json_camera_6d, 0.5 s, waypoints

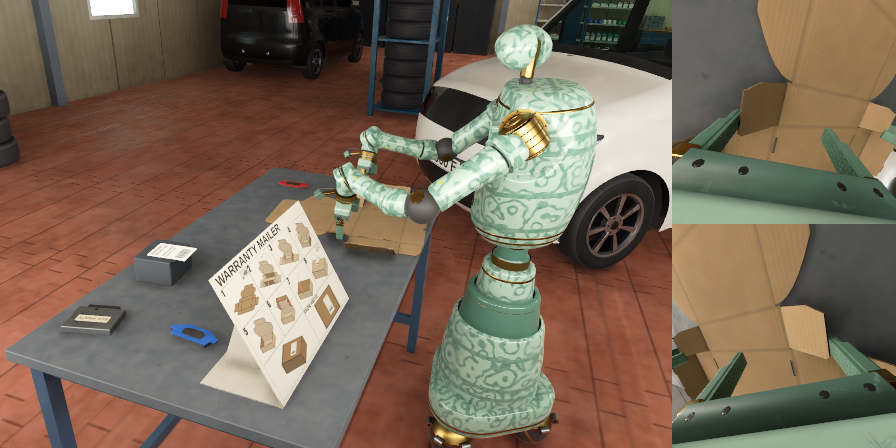R 91 -123 1945, -22 97 5, 19 -1 98, 110. L 25 -6 1691, -4 65 76, 22 -74 64, 110. Base. Camera 1571, 4 -90 -43
{"right": {"position": [0.091, -0.123, 1.945], "rotation": [-0.956, -0.230, 0.184, 0.190, -0.006, 0.982], "gripper": 0.110}, "left": {"position": [0.025, -0.006, 1.691], "rotation": [-0.974, -0.196, 0.111, 0.221, -0.737, 0.639], "gripper": 0.110}, "base": [0.000, 0.000, 0.000]}

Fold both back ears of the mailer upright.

{"right": {"position": [0.083, -0.148, 1.888], "rotation": [-0.953, -0.224, 0.206, 0.163, 0.196, 0.967], "gripper": 0.110}, "left": {"position": [0.036, -0.065, 1.709], "rotation": [-0.979, -0.179, 0.098, 0.205, -0.858, 0.471], "gripper": 0.110}, "base": [0.000, 0.000, 0.000]}
